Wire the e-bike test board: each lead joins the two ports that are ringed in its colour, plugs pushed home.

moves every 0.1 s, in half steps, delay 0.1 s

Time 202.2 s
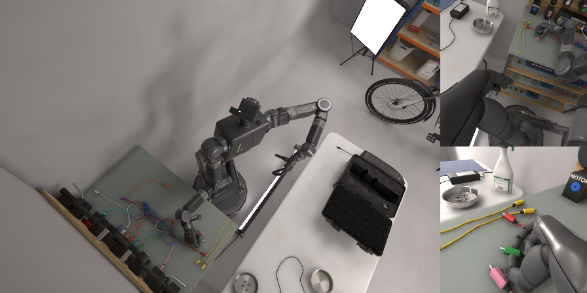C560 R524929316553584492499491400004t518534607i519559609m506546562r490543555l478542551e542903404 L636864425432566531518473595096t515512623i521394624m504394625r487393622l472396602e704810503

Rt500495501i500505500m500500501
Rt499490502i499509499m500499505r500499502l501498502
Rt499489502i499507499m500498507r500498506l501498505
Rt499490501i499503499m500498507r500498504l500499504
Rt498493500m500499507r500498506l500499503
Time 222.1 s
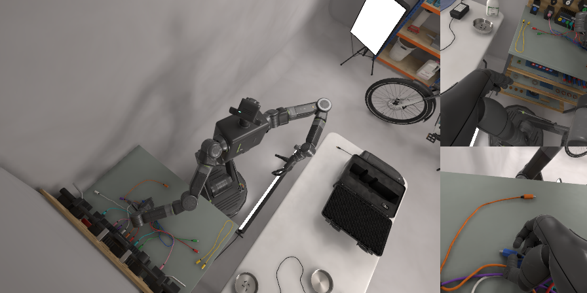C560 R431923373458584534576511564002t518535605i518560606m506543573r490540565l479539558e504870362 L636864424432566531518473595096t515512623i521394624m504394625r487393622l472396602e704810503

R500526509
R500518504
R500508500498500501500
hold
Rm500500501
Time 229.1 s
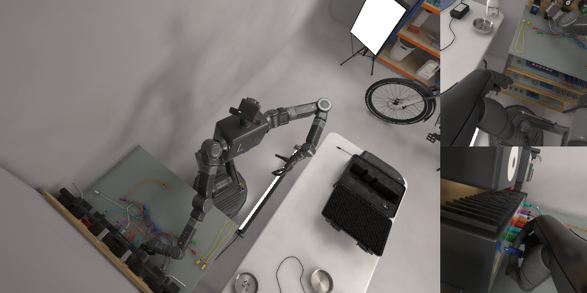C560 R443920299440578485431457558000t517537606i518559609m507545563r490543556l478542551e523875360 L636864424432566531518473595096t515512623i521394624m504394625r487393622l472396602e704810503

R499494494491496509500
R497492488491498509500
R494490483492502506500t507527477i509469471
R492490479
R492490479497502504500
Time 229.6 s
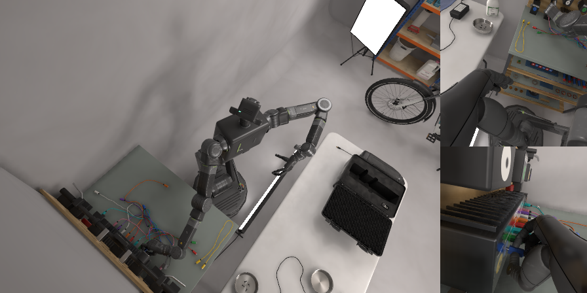C560 R443920297436575481433458561000t516539605i518561609m507545563r490543556l478542551e522875361 L636864425432566531518473595096t515512623i521394624m504394625r487393622l472396602e704810503

R493490481t507525480
R494488483496500502500
R495488485496500502500t507525479i509467473
R495488485
R495488485
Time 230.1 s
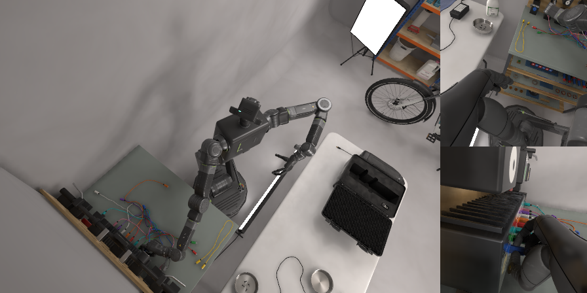C560 R442920296435574482434458563000t515540604i517563609m507545563r490543556l478542551e517870358 L636864425432566531518474595096t515512623i521394624m504394625r487393622l472396602e704810503

hold
hold
R498492492t507523480i508467474
R502496499t506516488i506473482m500499503r500499502l500499501
R503498501t504500498i502489494m500499506r500498506l501498505
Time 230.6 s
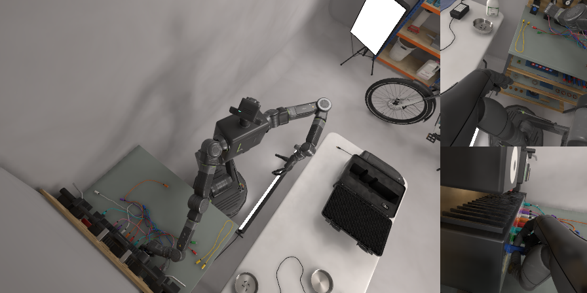C560 R442920296435574481434458563000t514541604i517563609m507545563r490543556l478542551e517869357 L636864425432566531518474595096t515512623i521394624m504394625r487393622l472396602e704810503

R503498501t503490503i500500499m500497509l501499505
R504498500t503489504i500502499m500499508l500499504
R507498501t502488504i500503499m500500503r500500502
R511496506t500495500m499500503r500500502l500500502
R518492514t500500499m499501503
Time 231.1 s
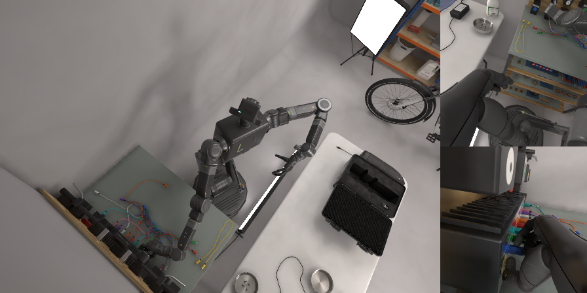C560 R443919296435574481434458562011t518528608i518565608m507543572r490541562l478540556e520873359 L636864424432566531517473595096t515512623i521394624m504394625r487393622l472396602e703810503

R525484526m500501502r500500502e559536523
R532478536i500499499m500501501l500500501
R536476543
R533478542i500499500r500499501
R520486528l501499501
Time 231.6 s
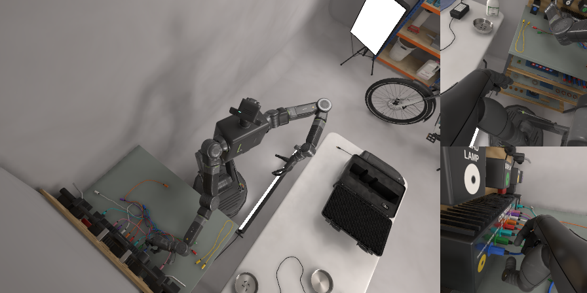C560 R450915304435574481434458562010t518529607i518565607m506544574r490541565l478540558e534881365 L636864424432566531518473595096t515512623i521394624m504394625r487393622l472396602e704810503

Rr500499501
hold
hold
hold
hold
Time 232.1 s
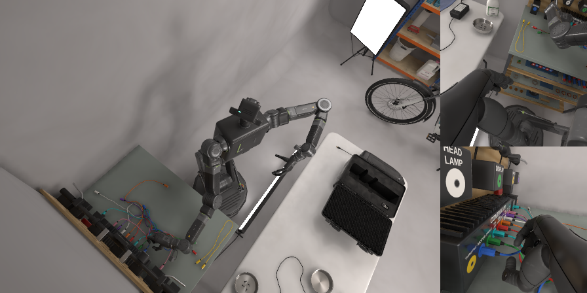C560 R452914306435574481434458562010t518529607i518565607m506544574r490540566l479539559e538884368 L636864424432566531518473595096t515512623i521394624m504394625r487393622l472396602e704810503

R506482517500502500500
R511466537499506498500
R509458558496518495500
R501460568494532492500
R490468573491546491500
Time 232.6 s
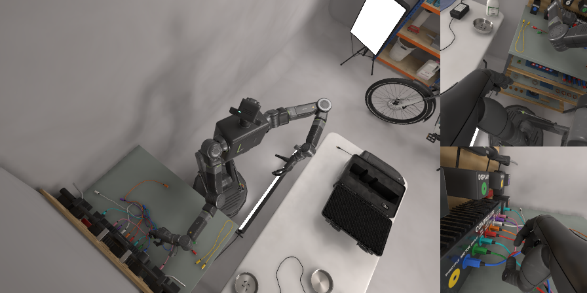C560 R453908314435575485439461568010t518529607i518565607m506544574r490540566l479539559e543885370 L636864424432566531518473595096t515512623i521394624m504394625r487393622l472396602e704810503

R483480572489554490500
R476488571485560492500e473466462
R472494568484562490500
R468500568482564491500
R468504568481564493500
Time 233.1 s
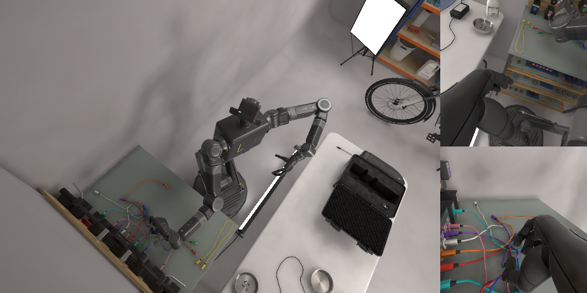C560 R448905333440580507477474594010t518529607i518565607m506544574r490540566l479539559e539878363 L636864424432566531518473595096t515512623i521394624m504394625r487393622l472396602e704810503

R469510565480564496500
R467514562481564498500
R468520555482562500500
R470526549481558502500
R477534541484550503500
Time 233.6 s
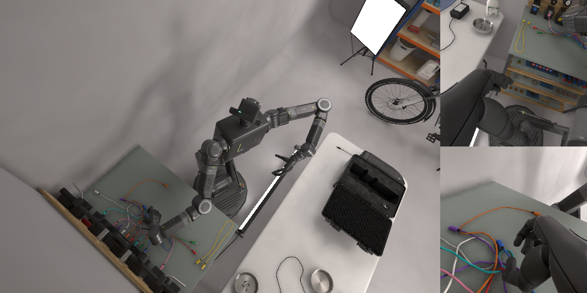C560 R440909349451584524531491595010t518529607i518565607m506544574r490540566l479539559e522871358 L636864424432566531518473595096t515512623i521394624m504394625r487393622l472396602e704810503

R480536533486544504500
R488534521492530502500
R493528512496514502500
R500518504498504501500
hold
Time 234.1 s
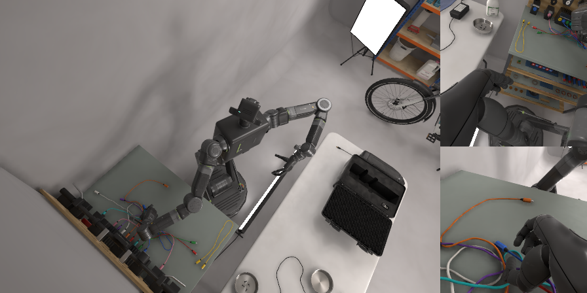C560 R436918356456585530556499583010t518529607i518565607m506544574r490540566l479539559e509868359 L636864424432566531517473595096t515512623i521394624m504394625r487393622l472396602e704810503

hold
R501496502
hold
R500500509t500501499i500499500
R497506521500504500500t500507497i501494498m500500498r500500498l500500499e501502502
R494516534500510500500t500502499i500498499m500500499r501500500l501500500
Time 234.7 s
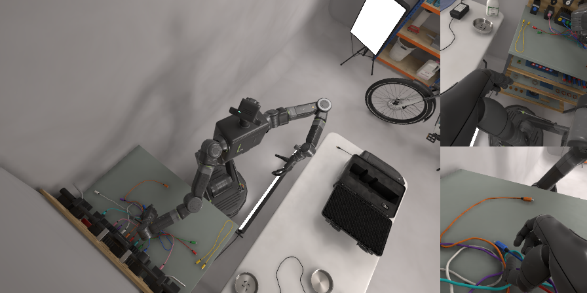C560 R436919357456585530556500583009t518530606i518565608m506544574r490540566l479539559e509869359 L636864424432566531518473595096t515512623i521394624m504394625r487393622l472396602e704810503

R488522541498516501500t500507497i501493497m500500498r500500498l500500499
R489528538498518501500t500497501i500501501m500500501r500500501l500500501
R493530528500514500500
R499530516500510500500i499503502
R501522506500504500500m500500501
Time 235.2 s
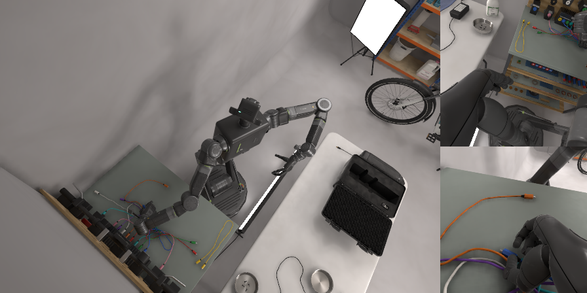C560 R434926365460585535566500575006t518532605i518562607m506544574r490540566l478539559e504871362 L636864424432566531518473595096t515512623i521394624m504394625r487393622l472396602e704810503

R503512501
R503504501
Rt499500501
hold
hold
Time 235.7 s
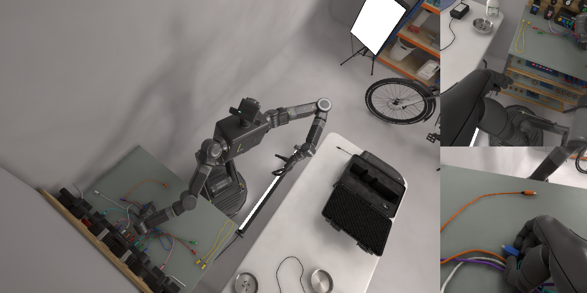C560 R434928366460585535566500575007t518531606i518562608m506543574r490540566l478539560e503871363 L636864424432566531518473595096t515512623i521394624m504394625r487393622l472396602e704810503

hold
hold
Rt500505500i500496500
Ri500495500
hold
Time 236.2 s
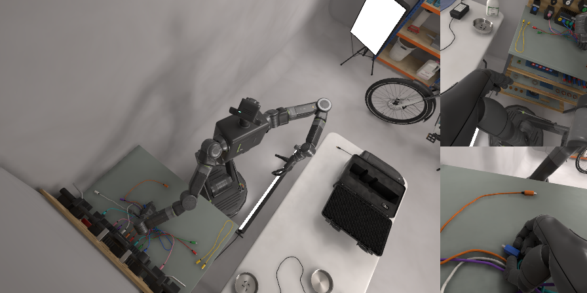C560 R434928366460585535566500575005t517533607i518561608m506543574r490540566l478539560e503871363 L636864424432566531518473595096t515512623i521394624m504394625r487393622l472396602e704810503

Rt501509495i502491495m500500499r500500499l500500499
Rt503521486i505481486m500500497r500500497l501500497
Rt505530477i507473477
Rm500500497r500500497l501501497
Rt504525482i506476482m500500497r500500497l501501497
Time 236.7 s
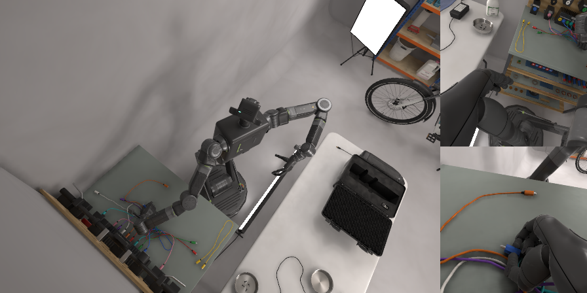C560 R434928366460585535566500575000t518536606i518559607m506544572r490540563l479539557e503871363 L636864424432566531518473595096t515512623i521394624m504394625r487393622l472396602e704810503

Rt503521486i505478485m500500497
Rt502518489i504481488m500500497r500500497l500500498
Rt502514491i504483490m500500497r500501497l500500498
Rm500500497l500500498
R502484499m500500497r500501497l500501498
R505466497498498501500
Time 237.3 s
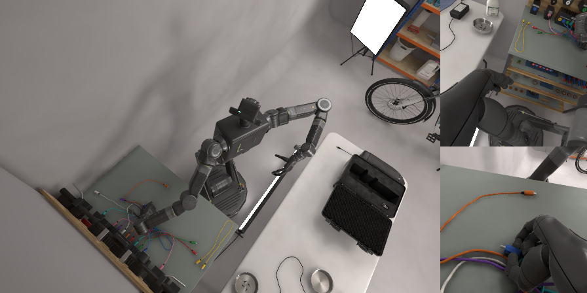C560 R434928366460585535566500575000t518536606i518559608m506544566r490541559l479540553e503871363 L636864424432566531518473595096t515512623i521394624m504394625r487393622l472396602e704810503

R513448490496494502500t502515491m500501498r500501498l500501499e542484472
R524438480495486504500t502516490m500501498l500501499e564478461
R534438469493474508500t502518489i504482488r499502499
R543444460487462510500t503521486i505479485m500501499
R552454451482454513500t504524483i506476482
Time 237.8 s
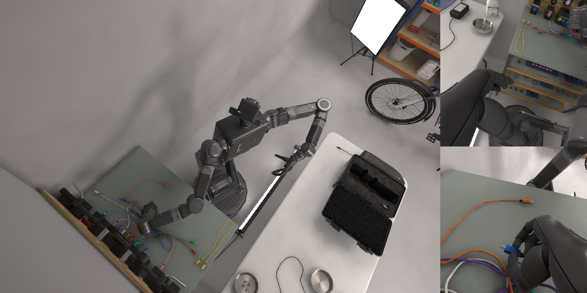C560 R437916362455585527559505581000t518536606i518559608m506545563r490542556l478542551e515868357 L636864424432566531518473595096t515512623i521394624m504394625r487393622l472396602e704810503

R561460441477448513500t504525482i506475481
R566468434476446509500t505528479i507473478
R568474428475446507500t504525481i506475480
R569480426476448505500t503522485i505478484m500501498r500501498l500501499e594506527
R568486424477450502500t502517489i504481488
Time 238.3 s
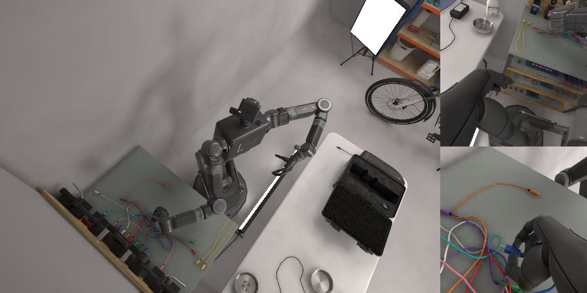C560 R452907345444582487517527595001t518537606i518559608m506545562r490543556l478542551e546870358 L636864424432566531518473595096t515512623i521394624m504394625r487393622l472396602e704810503

R567492422478452499500t502515491i503484490m500500499r500501499
R567496420478456499500m500499501l500499500
R564500419479458497500
R563502418480458496500e530514526
R561502418481460493500e504538533
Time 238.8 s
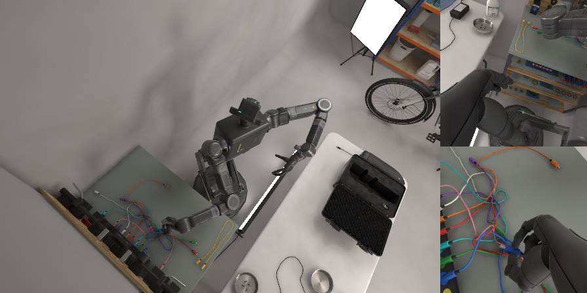C560 R470905323458576450478545587001t518536606i520559609m506545562r490544555l477542550e563870364 L636864424432566531518473595096t515512623i521394624m504394625r487393622l472396602e704810503

R560506417483460492500t502516490i502483489r500500501l501500501e486552535
R560510415485462492500t503520487i503480486m500500501e477542526
R559514413484462490500t504523484i504477483e485522511
R556514412484464490500t505525481i506475480e492500497
R553516409486466489500t505528478i507473477e491490486
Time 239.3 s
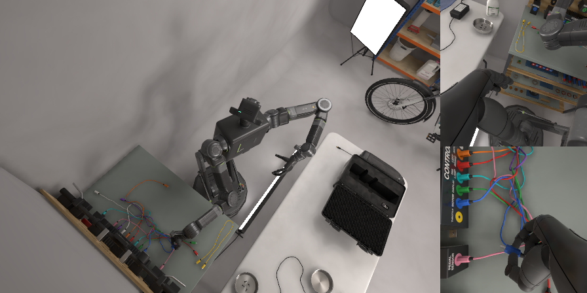C560 R487907300483569429455558568001t517536606i518559609m506545563r490544556l478542551e561878371 L636864424432566531518473595096t515512623i521394624m504394625r487393622l472396602e704810503

R547518407489468490500t506530475i508471474
R542522405489470490500
R535524409491474491500t505529476
R522526415494482492500i508469474
R510526427496490495500
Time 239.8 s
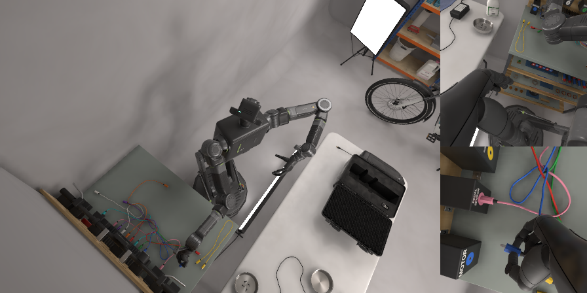C560 R500912276510562422445569547000t518538606i518560609m506545563r490544556l478542551e556875365 L636864424432566531518473595096t515512623i521394624m504394625r487393622l472396602e704810503

R500524438496496497500
R493520457
R488514470
R491506485
Rt505525480i507472478m500500499r500500499l500500499
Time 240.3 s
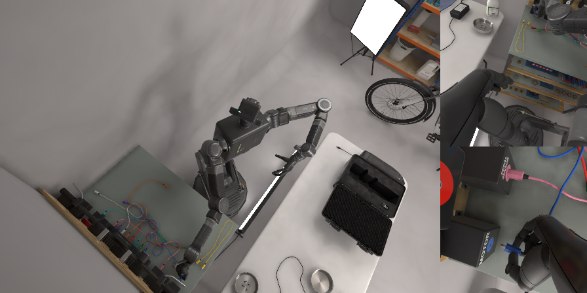C560 R501918262515560421444571543000t517538606i518560609m506545563r490544556l478542551e545870358 L636864424432566531518473595096t515512623i521394624m504394625r487393622l472396602e704810503

Rt504522484i506475482m500501497r500501498l500501498
R501498502t503518488i505478486
Rt502514491i504482490m500500499
Rm500500501r499500500l500500501
hold
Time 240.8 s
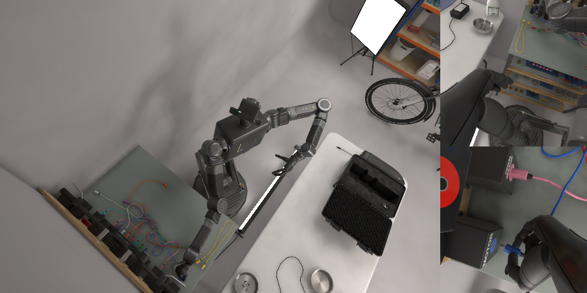C560 R500919261515560421444571543000t518537607i518559609m506546560r490544554l478543549e544869357 L636864424432566531518473595096t515512623i521394624m504394625r487393622l472396602e704810503

hold
Rm500499501r500499501l501499501
hold
hold
hold
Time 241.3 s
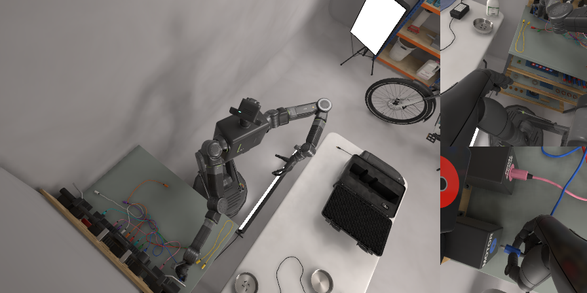C560 R500919261515560421444571543000t518537606i518559609m506545562r489543555l478542551e544869357 L636864424432566531518473595096t515512623i521394624m504394625r487393622l472396602e704810503

hold
hold
hold
R499500494502494499500
R499500487505490496500
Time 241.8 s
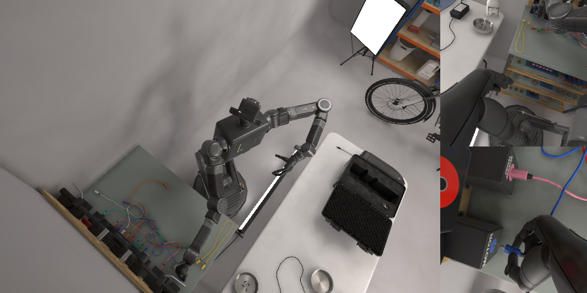C560 R500919261515560421444571543000t518537606i518559609m506545562r490543555l478542551e544869357 L636864424432566531518473595096t515512623i521394624m504394625r487393622l472396602e704810503

R494500487503492496500t502517489i504481488
R494500492
R496498495500498500500
R496496495
R496496495t502515490i503482489
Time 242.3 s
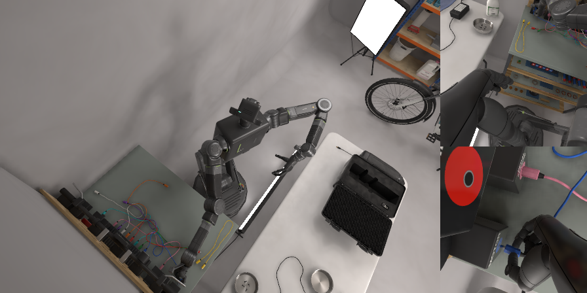C560 R499919258520561423443571542000t517537606i518559609m506545562r490543556l478542551e540867355 L636864424432566531518473595096t515512623i521394624m504394625r487393622l472396602e704810503

R496498495
R495496494t503519488i504479486
Rt503521485i504477483
R496494495t504524482i505474480
Rt505527480i507472478
